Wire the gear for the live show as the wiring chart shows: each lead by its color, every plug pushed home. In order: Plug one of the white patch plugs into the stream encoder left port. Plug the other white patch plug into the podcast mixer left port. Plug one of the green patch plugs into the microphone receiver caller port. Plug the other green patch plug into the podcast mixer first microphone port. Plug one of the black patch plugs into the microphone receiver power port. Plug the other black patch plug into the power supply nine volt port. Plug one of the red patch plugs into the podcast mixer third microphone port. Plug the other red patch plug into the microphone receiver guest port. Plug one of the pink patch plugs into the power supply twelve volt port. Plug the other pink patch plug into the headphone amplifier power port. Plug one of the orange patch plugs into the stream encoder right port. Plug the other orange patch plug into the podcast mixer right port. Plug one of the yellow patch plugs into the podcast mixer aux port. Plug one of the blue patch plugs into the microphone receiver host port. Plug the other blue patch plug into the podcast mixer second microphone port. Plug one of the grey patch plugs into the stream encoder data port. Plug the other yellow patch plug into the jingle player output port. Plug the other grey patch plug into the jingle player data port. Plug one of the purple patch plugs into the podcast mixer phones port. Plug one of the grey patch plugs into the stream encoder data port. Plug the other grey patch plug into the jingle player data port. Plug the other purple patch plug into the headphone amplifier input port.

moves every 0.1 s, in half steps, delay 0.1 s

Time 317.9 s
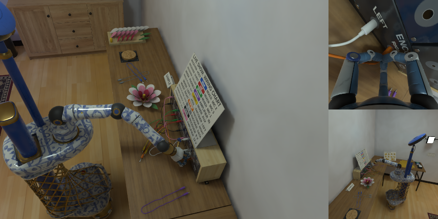C548 R557845453563577512554468422000t500490633i505502630m493505634e452764480

hold
R505502502t500511493i491496494m515490488
R499502503t500501501i501502503m504497498
Rt500479511i521513514m482509510
R498502501t500467513i535521516m468517512
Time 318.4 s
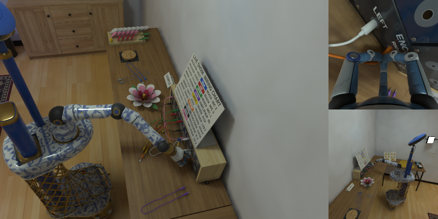C548 R557845453564576512554467422001t500490634i506502631m493506635e452763481

R486496497t500467510i538523515m465519511
R474486496501500502500t500479503i542525512m478512504
R455456491500500504500t500488499i522514502m491505500
R441432488499500507500i515509500m498501500
R435420484499500509500t500496498i502501500
